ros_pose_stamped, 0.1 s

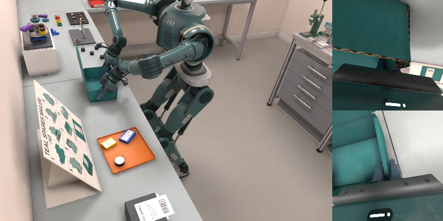R 441 -106 41, 50 -2 -87, -4 -100 -1, 18. L 505 108 32, 63 -2 -78, 4 100 1, 9. Base. Camera 641 1271 915, -32 -70 -64, -93 35 8
right_pose: {position: {x: 0.4412, y: -0.1060, z: 0.0405}, orientation: {x: 0.966, y: -0.021, z: 0.258, w: 0.002}}
right_gripper: {position: 0.0176}
left_pose: {position: {x: 0.5053, y: 0.1076, z: 0.0321}, orientation: {x: 0.021, y: 0.943, z: -0.004, w: 0.332}}
left_gripper: {position: 0.0093}
base: {forward: 0.0000, left: 0.0000, turn_left: 0.000}

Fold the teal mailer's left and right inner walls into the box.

right_pose: {position: {x: 0.4516, y: -0.1065, z: 0.0394}, orientation: {x: 0.963, y: -0.020, z: 0.269, w: 0.004}}
right_gripper: {position: 0.0235}
left_pose: {position: {x: 0.5044, y: 0.1091, z: 0.0119}, orientation: {x: 0.026, y: 0.946, z: -0.006, w: 0.324}}
left_gripper: {position: 0.0066}
